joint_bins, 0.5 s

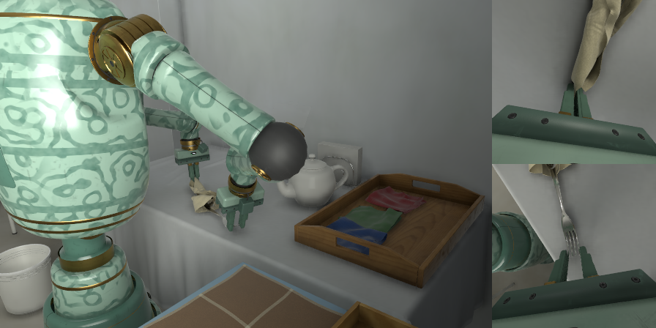R joints 26 61 -64 122 66 -64 4, 309 -209 26, 11 34 -94, 94 -34 -1, 23. L joints 54 29 -74 84 85 -94 -33, 462 146 17, -2 -5 -100, -92 40 -1, 4. Torso joints 346. Base. Camera -332 -884 495, 68 66 -31, 69 -72 -5

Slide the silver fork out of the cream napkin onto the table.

127 140 129 126 136 139 109 47 128 128 128 128 128 128 128 10 128 128 128 128
